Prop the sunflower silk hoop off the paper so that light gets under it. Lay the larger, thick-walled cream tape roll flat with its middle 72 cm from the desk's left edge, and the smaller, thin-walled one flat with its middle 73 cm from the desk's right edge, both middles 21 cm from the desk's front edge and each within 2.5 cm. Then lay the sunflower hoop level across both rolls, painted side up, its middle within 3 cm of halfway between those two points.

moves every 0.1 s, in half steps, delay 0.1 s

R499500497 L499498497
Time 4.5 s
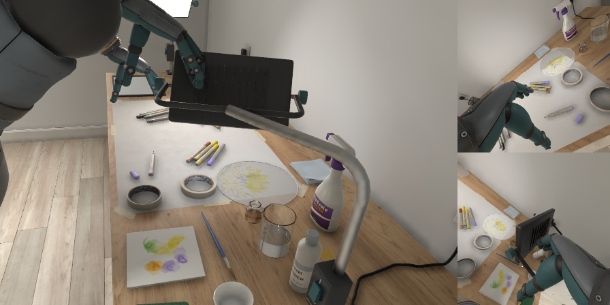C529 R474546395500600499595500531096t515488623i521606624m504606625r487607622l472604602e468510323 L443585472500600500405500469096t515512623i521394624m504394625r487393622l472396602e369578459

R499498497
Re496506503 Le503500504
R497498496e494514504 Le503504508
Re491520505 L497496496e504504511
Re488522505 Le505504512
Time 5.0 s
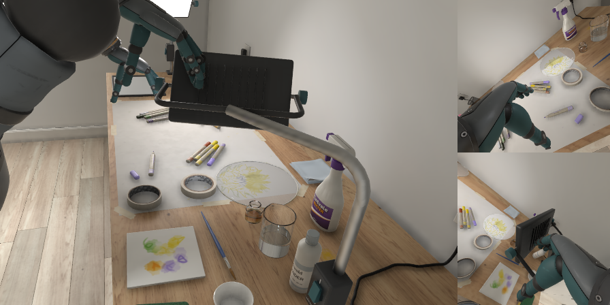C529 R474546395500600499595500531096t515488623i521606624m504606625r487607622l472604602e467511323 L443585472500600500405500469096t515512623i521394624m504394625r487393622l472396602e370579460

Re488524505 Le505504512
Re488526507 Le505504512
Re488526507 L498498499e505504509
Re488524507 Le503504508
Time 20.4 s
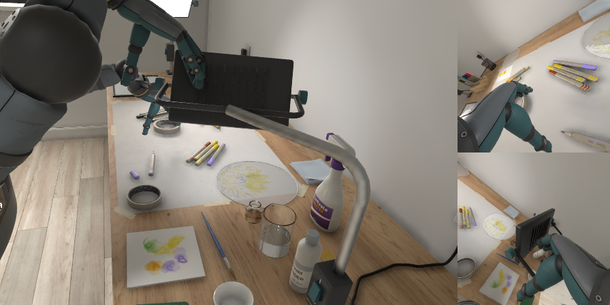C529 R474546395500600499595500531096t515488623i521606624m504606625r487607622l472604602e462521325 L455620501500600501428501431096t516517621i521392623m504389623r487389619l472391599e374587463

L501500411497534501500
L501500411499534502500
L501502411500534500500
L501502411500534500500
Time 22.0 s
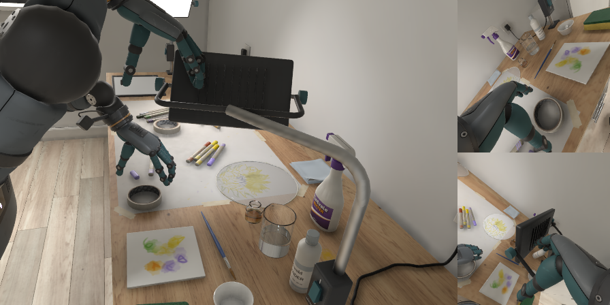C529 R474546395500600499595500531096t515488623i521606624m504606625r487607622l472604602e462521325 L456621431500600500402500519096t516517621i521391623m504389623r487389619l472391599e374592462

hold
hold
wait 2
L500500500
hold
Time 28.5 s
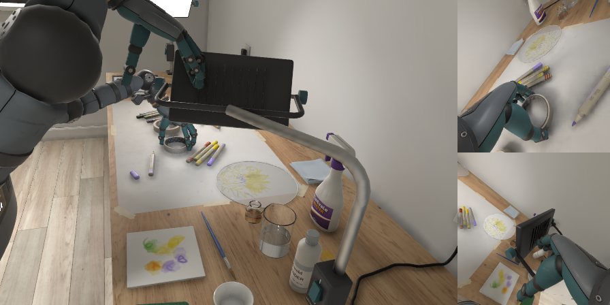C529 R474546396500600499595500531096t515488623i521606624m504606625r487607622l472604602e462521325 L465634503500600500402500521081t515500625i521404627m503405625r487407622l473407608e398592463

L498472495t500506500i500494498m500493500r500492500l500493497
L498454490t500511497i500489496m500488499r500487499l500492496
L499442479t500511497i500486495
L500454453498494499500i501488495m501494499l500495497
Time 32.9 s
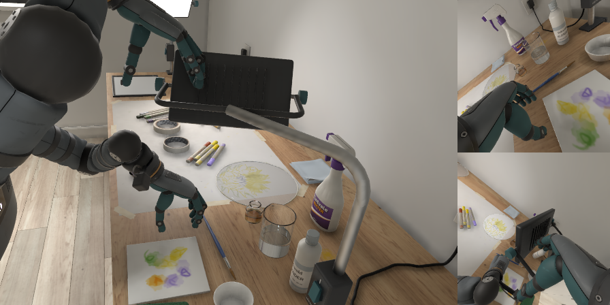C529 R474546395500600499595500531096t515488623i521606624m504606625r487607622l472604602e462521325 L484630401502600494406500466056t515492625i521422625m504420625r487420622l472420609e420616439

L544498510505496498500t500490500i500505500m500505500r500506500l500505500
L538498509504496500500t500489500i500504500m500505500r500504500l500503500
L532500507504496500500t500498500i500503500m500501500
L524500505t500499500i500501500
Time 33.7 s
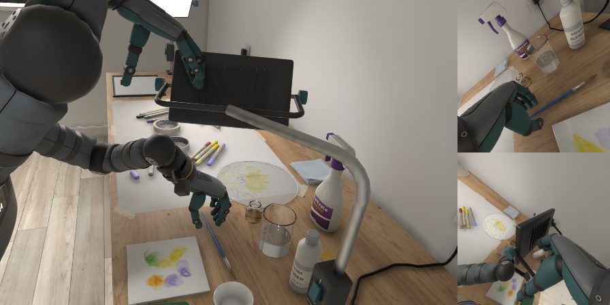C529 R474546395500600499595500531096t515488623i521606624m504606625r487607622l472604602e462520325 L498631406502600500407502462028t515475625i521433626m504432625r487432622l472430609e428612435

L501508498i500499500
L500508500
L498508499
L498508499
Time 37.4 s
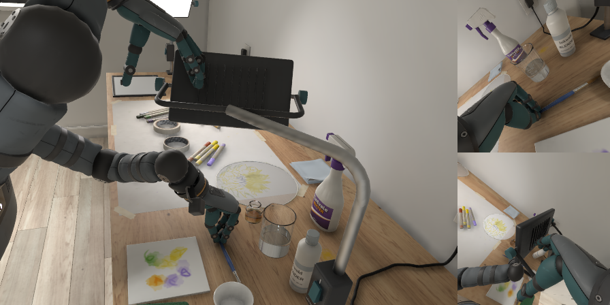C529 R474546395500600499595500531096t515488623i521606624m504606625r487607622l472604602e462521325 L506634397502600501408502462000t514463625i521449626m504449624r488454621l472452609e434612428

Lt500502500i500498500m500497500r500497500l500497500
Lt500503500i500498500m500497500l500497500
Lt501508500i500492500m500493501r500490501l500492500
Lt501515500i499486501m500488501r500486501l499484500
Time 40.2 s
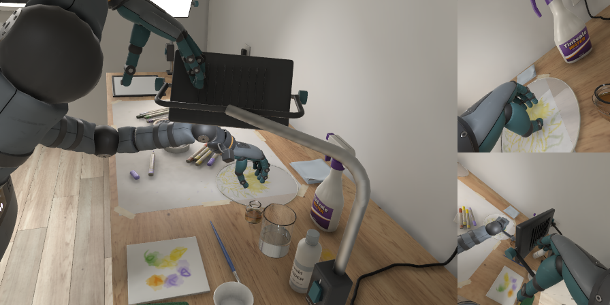C529 R474546395500600499595500531096t515488623i521606624m504606625r487607622l472604602e462520325 L528632453523597509410525463032t515477624i521430626m504430625r487429622l472427610e428604443

L525500517503500493500
L511500505
L503500499
hold
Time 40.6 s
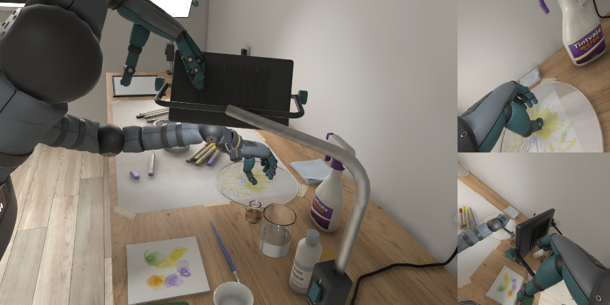C529 R474546395500600499595500531096t515488623i521606624m504606625r487607622l472604602e462520325 L533632457527596510411529463032t515476624i521430626m504430625r487429622l472427610e432602441

hold
Lt501500500i500498500
Lt519491500i501489501m500492502r500498500
Lt543472491i503459494m500472504r499486502l498494499
Lt550453475i504441482m500441494r497458497l493478496
Lt532441460i504449477m501432478r496440485l491467489
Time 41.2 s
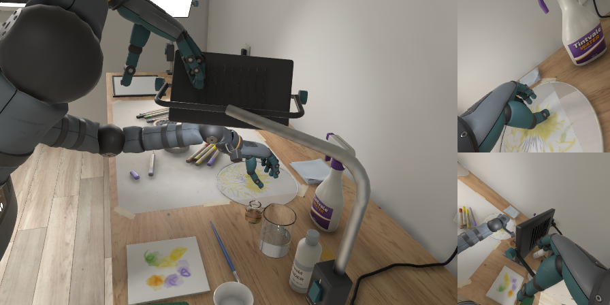C529 R474546396500600499595500531096t515488623i521606624m504606625r487607622l472604602e462520325 L533632457527596511412529463039t547461621i523403624m504411629r487420624l471423609e432602441

Lt500444457i503468478m501449474r497446476l491462480
Lt488465473i502486487r499472483l494473481
Lt488485489i501492492m500491491r499490491
Lt492496499r499494494l499494494
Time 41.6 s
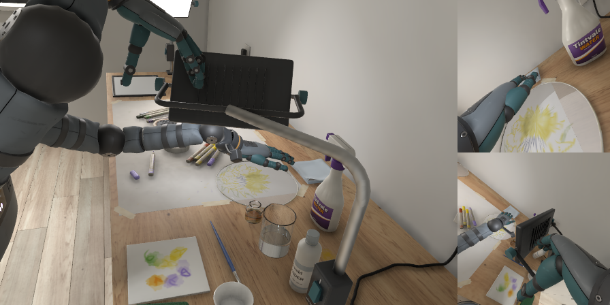C529 R474546395500600499595500531096t515488623i521606624m504606625r487607622l472604602e462520325 L533632457527596511412529464030t561399576i527359600m505349604r483361603l461381589e432602441

L501504498t496498500l500497497
L510520503500498500500t498498499
L521536508500496500500
L528546511501494498500
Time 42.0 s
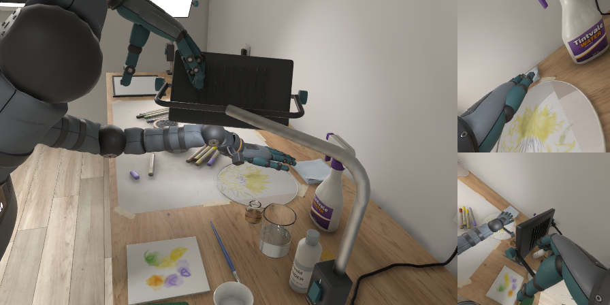C529 R474546396500600499595500531096t515488623i521606624m504606625r487607622l472604602e462520325 L535635458527596511412529463030t556396575i527357597m504346602r482356598l460377585e433602440

L526546510501494498500
L517538506
L507528503
L502524501
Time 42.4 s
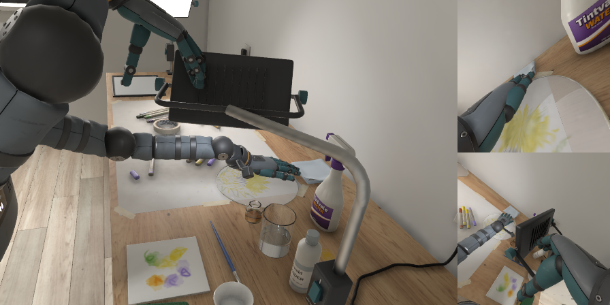C529 R474546395500600499595500531096t515488623i521606624m504606625r487607622l472604602e462520325 L540645460527596511413529460030t557396574i527357597m504346602r482355598l460377585e440600433

L497522496
L490516493
L480512490
L463510484499498502500m500502502
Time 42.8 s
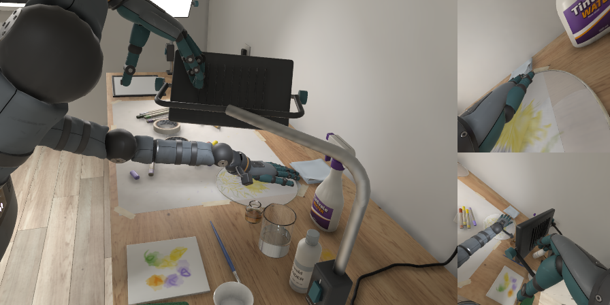C529 R474546395500600499595500531096t515488623i521606624m504606625r487607622l472604602e462520325 L540649460528595512413530460031t557396574i527356596m504345600r482354597l460377585e441600431

L451508478e447538532
L444506477m500503504
L447506476i500502502
L454506480r501502502
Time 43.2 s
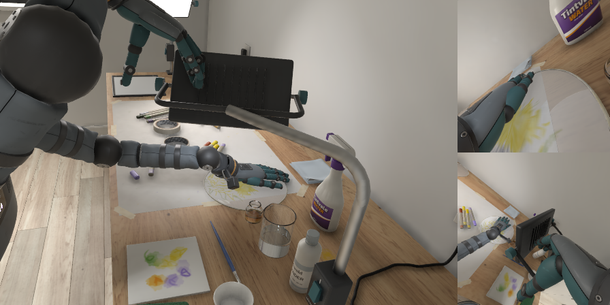C529 R474546395500600499595500531096t515488623i521606624m504606625r487607622l472604602e462520325 L531649456528595512414531460031t556396574i527355595m504345599r482354596l460377585e430608438

L465500485m500504505r501502503
L486482493i500502502r501502503
L502466501497500505500r500502502
L508452506494502513500i500500501r500500499
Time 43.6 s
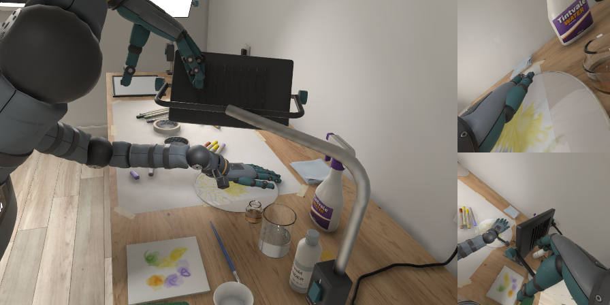C529 R474546396500600499595500531096t515488623i521606624m504606625r487607622l472604602e462521325 L526647454527596512414529459029t556396574i527358597m504348603r483356599l460377585e424611441

L507448508492504521500i500499499m500499499r499499499
L505448507490506524500m500498498
L505450507490506526500
L505456504490506524500m500499499
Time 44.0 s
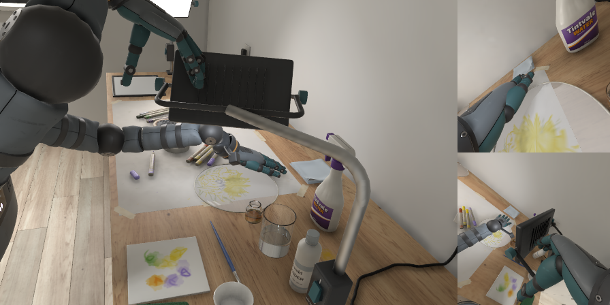C529 R474546396500600499595500531096t515488623i521606624m504606625r487607622l472604602e462521325 L527637456512599505409513461029t556396574i527357597m504347602r482355598l460377585e431602442

L504464502492506521500m500498498
L501472503495504515500
L500480500497502510500r500500499
hold
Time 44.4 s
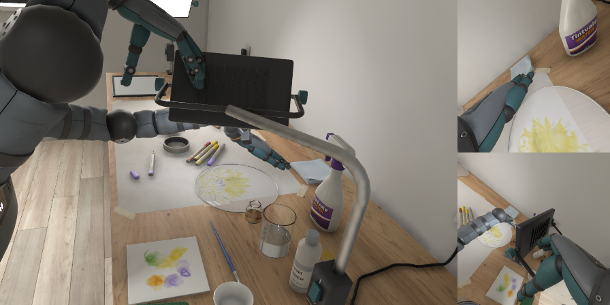C529 R474546395500600499595500531096t515488623i521606624m504606625r487607622l472604602e462520325 L528630457498600499407497464030t556396574i527357597m504346601r482355598l460377585e440591439

Lr500500499
Lr500501500
Lr500501500
Lr500497496
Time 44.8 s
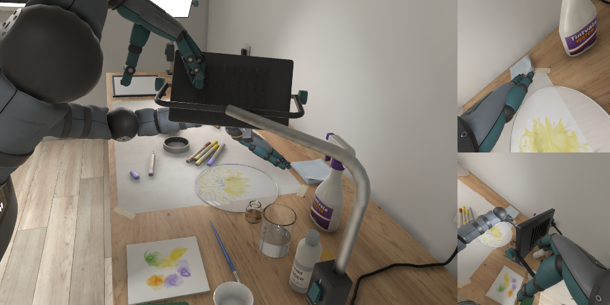C529 R474546396500600499595500531096t515488623i521606624m504606625r487607622l472604602e462520325 L528629457497600499407496464030t556396574i527357597m504346601r482359603l460377585e441589439

Lr500495494
L496498498
L495498497
hold
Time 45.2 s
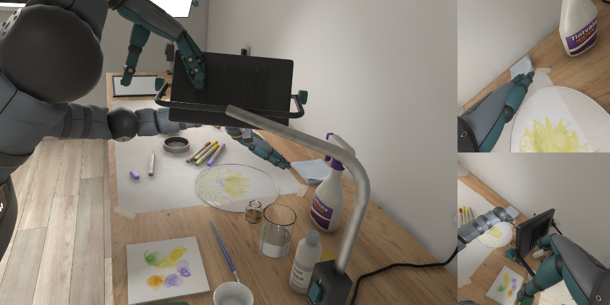C529 R474546396500600499595500531096t515488623i521606624m504606625r487607622l472604602e462520325 L528629457497600499407497464030t556396574i527357597m504346601r483358602l460377585e441590439

hold
Lr500499498
Lt507504501i499501501
Lt526527512i498504504m500503502r500497496
Lt527561529i496509508m500512506r501499498l502499500
Lt501590538i495510508m500519506r503507503l505499499
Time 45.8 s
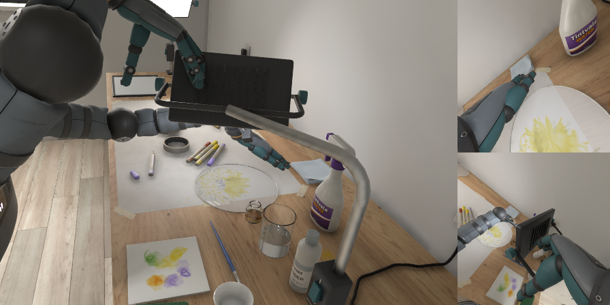C529 R474546396500600499595500531096t515488623i521606624m504606625r487607622l472604602e462520325 L528629457497600499407497464035t565402577i526358598m504347603r483360603l460377585e441590439

Lt456602528i496509506m500519504r504512504l507498499
Lt437582507i498505503m500507498r503508500l507499499
Lt448549492m500504498r502501497l504499499
Lt473523489r501499497
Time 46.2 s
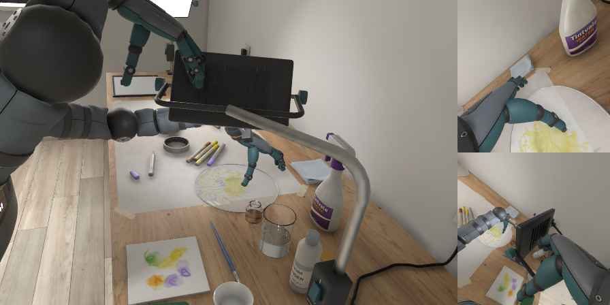C529 R474546395500600499595500531096t515488623i521606624m504606625r487607622l472604602e462520325 L528629457497600499407497464096t543514618i521369607m504368610r487370607l467375584e441590439

Lr500500499
L496500498t497501498i500503502m500503502r500504503l501501502
L500514500t499496503i500506505m500505504r500505504l501503504
L503530499t499496504r500504504
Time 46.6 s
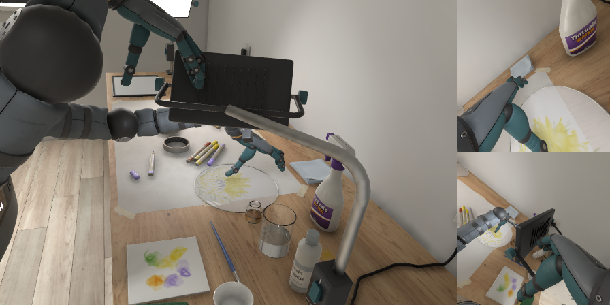C529 R474546395500600499595500531096t515488623i521606624m504606625r487607622l472604602e462520325 L528629457497600499407497464096t516536607i521371607m504370608r488370605l469375584e441590439

L501532498t500496504i500505504m500505504r500504504l502505505
L497528496i500505504m500504504r500504504l502505505
L492522494t500497502m500504504r500504503
L484516492t500497502
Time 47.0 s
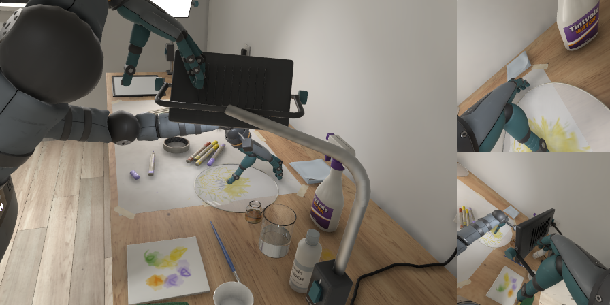C529 R474546395500600499595500531096t515488623i521606624m504606625r487607622l472604602e462520325 L528636458497600499407497464096t515531612i521377613m504376614r488376611l471381590e441592437

L468514484t500497502m500503502
L449512477t500498501i500504502m500505502r500503502l500502502
L436510471t500497501r500506504l500504504
L433510472t500496502i500506503m500507503r500506505l500505504
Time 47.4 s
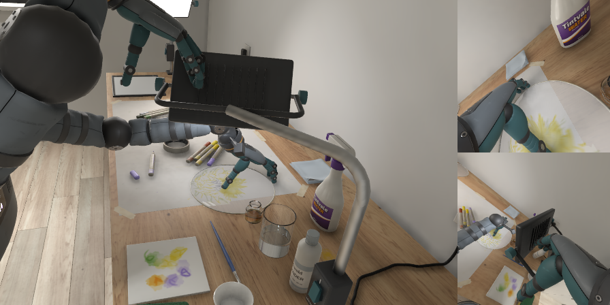C529 R474546395500600499595500531096t515488623i521606624m504606625r487607622l472604602e462520325 L523637455499600500407499464096t515529613i521379614m504374614r488379612l472383592e435598442

L433510474t500496502r500503502l500504503e448522528
L433512478t500496502i500506503l500502502
L430512484497500505500i500505503m500505502r500503501
L429512486r500502501l500501501
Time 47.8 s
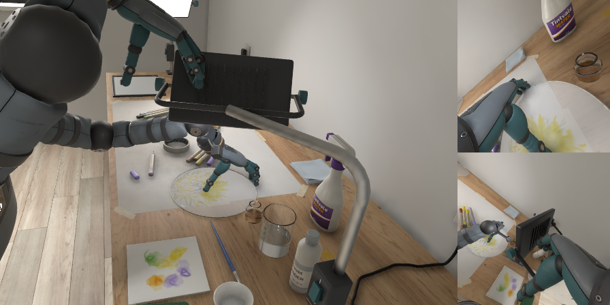C529 R474546395500600499595500531096t515488623i521606624m504606625r487607622l472604602e462521325 L510637450499600500407499464096t515527614i521380615m504376615r488382615l472388597e422604448

L432512480t500496502i500506503m500506503
L432514476l500501501
L435514469t500499501i500505503
L439514461m500504502
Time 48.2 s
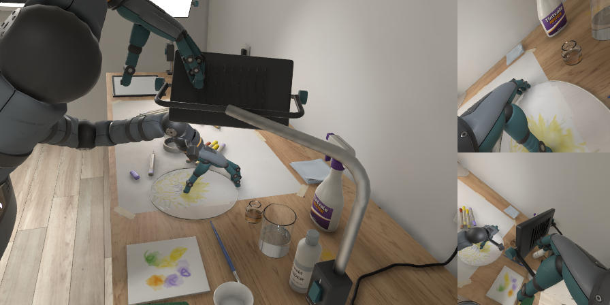C529 R474546395500600499595500531096t515488623i521606624m504606625r487607622l472604602e462521325 L497637447499600500407499464096t515525615i521380616m504377615r488382615l472389598e411606453

L443514457t500501499i500504502r500502501
L445514453
L446514451t500502499
L446514451
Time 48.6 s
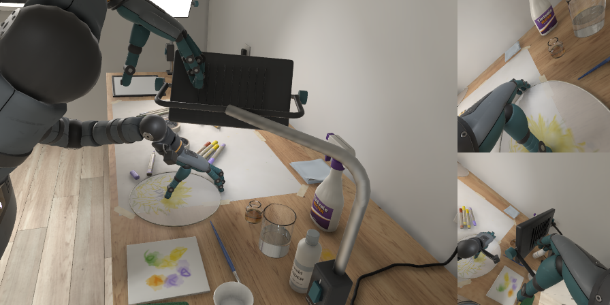C529 R474546396500600499595500531096t515488623i521606624m504606625r487607622l472604602e462521325 L486637439499600500407499464096t515525615i521380616m504377615r488382615l472389598e403607454

L443514452
L444514455
L449512462
L461512470
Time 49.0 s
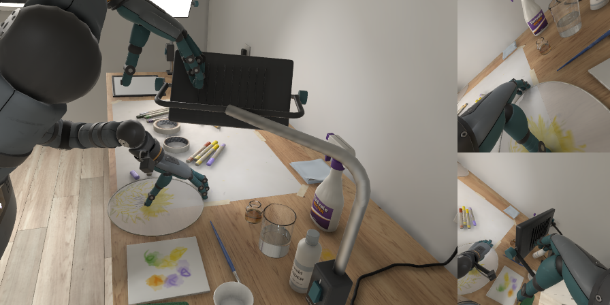C529 R474546395500600499595500531096t515488623i521606624m504606625r487607622l472604602e462521325 L475637430499600500407499464096t514527614i521381616m504376615r488382615l472389598e397608455

L484506483i500503501
L504496495
L511480501
L506466501i500497498m501501500r500495496l500495496
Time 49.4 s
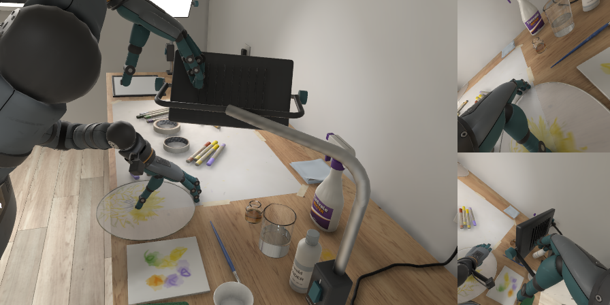C529 R474546396500600499595500531096t515488623i521606624m504606625r487607622l472604602e462521325 L472636427498600499407498464096t515527614i521383617m503378616r488383616l472389598e397609455

L504464500
L501472498r500496497l500495496
L499484497l500496497
hold
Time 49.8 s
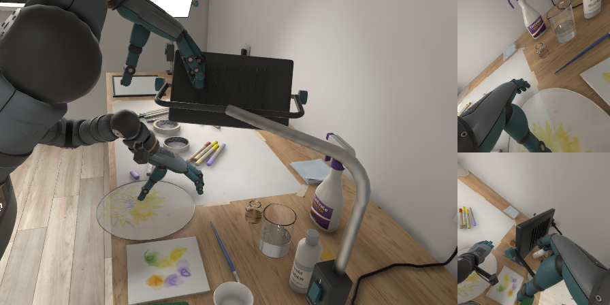C529 R474546395500600499595500531096t515488623i521606624m504606625r487607622l472604602e462521325 L473630427497600499407497464096t515527614i521380615m504379616r488379612l472385594e401607455

hold
hold
hold
L500500500
hold
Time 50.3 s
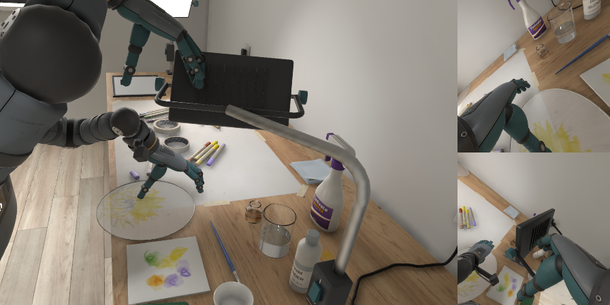C529 R474546395500600499595500531096t515488623i521606624m504606625r487607622l472604602e462521325 L473629427497600499407496464096t515527614i521380615m504379616r488379612l472382592e402607455

L501500498
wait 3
Lt500499500i500500501
Lt500497502i501503503m500502501r500507503l500501501
Lt502493505i502508506m501506504r500537505l500514510
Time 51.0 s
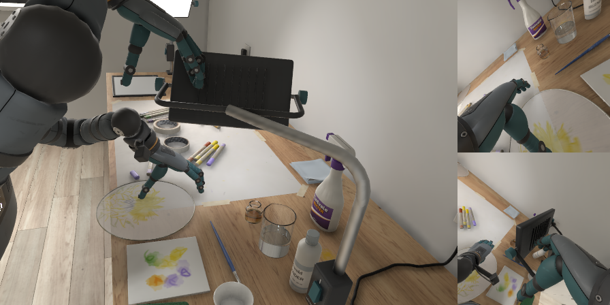C529 R474546396500600499595500531096t515488623i521606624m504606625r487607622l472604602e462521325 L474629427497600499407496464096t515527614i521380615m504379616r488379612l472382592e402607455

Lt500489507i502512507m502511507r501572483l504555511
Lt500488507i502511506m502512508r502569458l507574485
Lt501492504i501508504r502540452l506558459
Lt500496502r501511472l504524461
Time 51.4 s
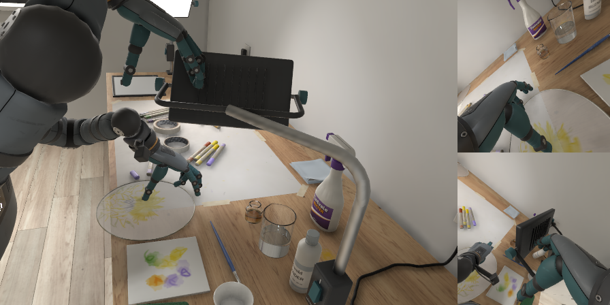C529 R474546396500600499595500531096t515488623i521606624m504606625r487607622l472604602e462521325 L474629427497600499407496464096t515517621i523391622m506389623r488449598l475437602e402607455

Ll500503481
Lr500500498l501500496
L498498499501502498500t499495501i500509501m500505500r500500496l500500496
L497496496500508496500t499489502i500514501m500511500
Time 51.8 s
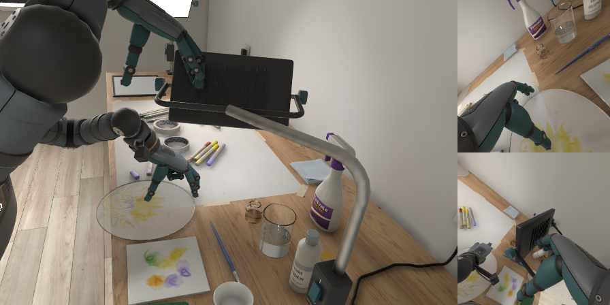C529 R474546396500600499595500531096t515488623i521606624m504606625r487607622l472604602e462521325 L474629427497600499407496464096t516513623i524395624m506393625r490460569l478461563e402607455

L496494494500516491500t500486502i500514501m500512500e476486513
L496492494499522488500t500488501i500512500m500512500
L494492495498526486500i500512500m500512500
L494492495499530484500i500511500m500512500
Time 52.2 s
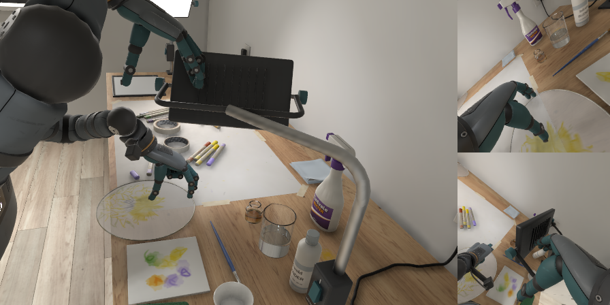C529 R474546395500600499595500531096t515488623i521606624m504606625r487607622l472604602e462521325 L474628427502600499403502475076t515499626i524411626m506406625r490460566l478461560e397604457

L495492493499530484500t500498498i500511500m500512500
L495492491499530484500t500493499i500505500m500511500
L495492493499530484500t500490500i500504500m500505500
L494492495499530484500t500489500m500504500
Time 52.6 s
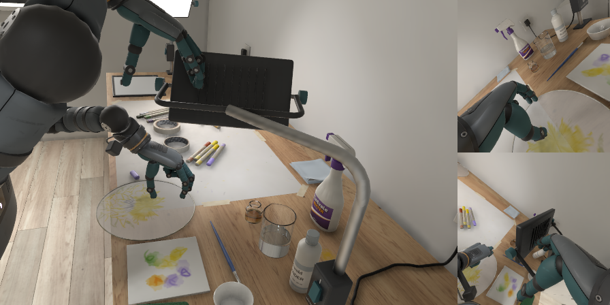C529 R474546396500600499595500531096t515488623i521606624m504606625r487607622l472604602e462521325 L473627425514599496401514497056t515494625i524424626m506422625r490460566l478461560e386599461

L494492495497530483500t500498500i500503500
L495492493497532483500t501490499i500507499m500508499r500499498l501500498
L495492493499532484500t500497500i500499500m500501500r501500500l501500500
L494492495499530484500t500493499i500501499m500502499l501500500
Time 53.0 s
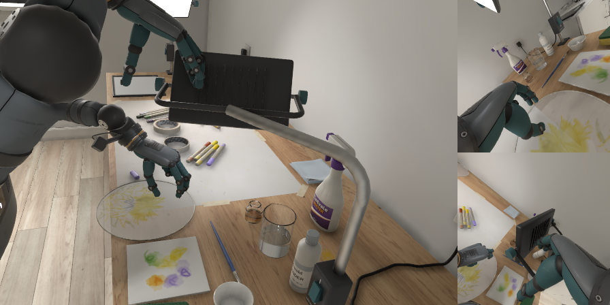C529 R474546396500600499595500531096t515488623i521606624m504606625r487607622l472604602e462521325 L472625424524597490406526520043t515485624i524428625m506427625r490460565l478461560e378590463

L493492497497530483500t499500500i500496500m500497500r500500501
L493492497497530483500
L491492496497528483500
L488492497494520481500e487486498
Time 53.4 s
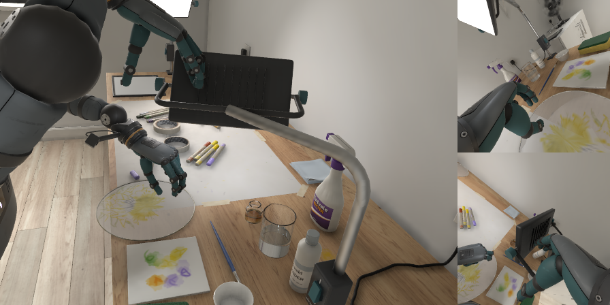C529 R474546395500600499595500531096t515488623i521606624m504606625r487607622l472604602e462521325 L471624424533593482417537541039t515480624i524426625m506427625r490460566l479461560e374580465

L488492497489516481500
L486492497485516481500
L479490501482516478500e462588468
L474490503481516475500
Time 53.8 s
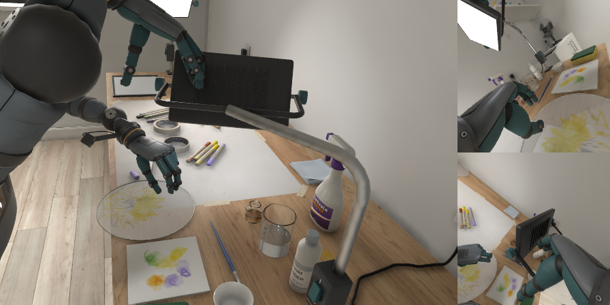C529 R474546395500600499595500531096t515488623i521606624m504606625r487607622l472604602e462521325 L470622423542586469429552548040t515481624i524426625m506426625r490460566l479461560e371581464

L474492503481516475500
L476494504483518476500
L474496503483518476500
L468498502482516478500
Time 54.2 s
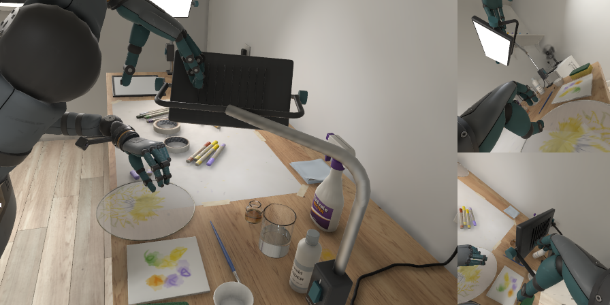C529 R474546395500600499595500531096t515488623i521606624m504606625r487607622l472604602e462520325 L465620424551571452446570546040t515481624i524426625m506426625r490460566l479461560e364602454

L459500502482510478500
L437506503482500478500e464550432
L410516503484488479500
L396522503485482480500e430536388
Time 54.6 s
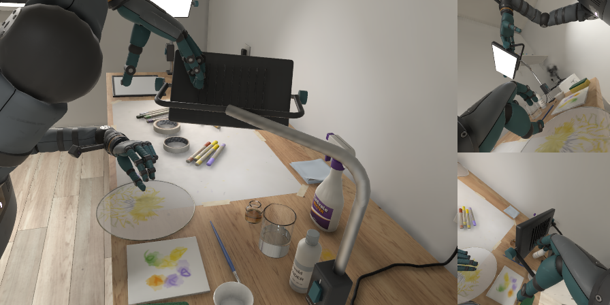C529 R474546396500600499595500531096t515488623i521606624m504606625r487607622l472604602e462520325 L455619425559553440463585538040t515481624i524426625m506426625r490460566l479461560e360613442

L393524501485482481500e443526388
L394526502484482483500e462520390
L396530503484482483500e476512404
L421542497487486485500
